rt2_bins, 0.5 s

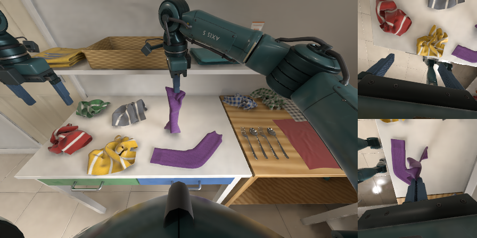R 527 9 1133, 7 -1 -100, 98 19 7, 3. L 441 406 1138, 0 0 -100, 0 -100 0, 110. Base. Head 0 43. Camera 112 0 1367, 73 0 -68, 0 -100 0

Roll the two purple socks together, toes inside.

0 125 131 152 130 131 68 254 128 128 128 128 128 128 0 128 128 128 128 128
